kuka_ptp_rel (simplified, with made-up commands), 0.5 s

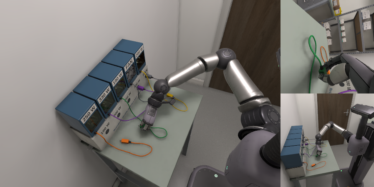R joints 118 49 62 107 -37 -37 -85, 485 -11 887, 41 26 -87, -31 94 14, 12, tips 13 24 104, 20 49 106, 6 49 106, -8 34 51. Torso joints 622. Base. Camera 248 286 1579, 39 -51 -77, -87 -47 -13

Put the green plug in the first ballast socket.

PTP_REL {A1 15.31, A2 -15.41, A3 -6.78, A4 0.64, A5 -2.49, A6 13.20, A7 26.80}
GRIP(0.1)
SET_thumb({thumb_x 0.1, thumb_y -2.1, thumb_z 0.9})
SET_index({index_x -0.1, index_y 0.9, index_z 1.0})
SET_middle({middle_x 0.2, middle_y 1.8, middle_z 1.0})
SET_ring({ring_x 0.0, ring_y 1.0, ring_z -2.9})
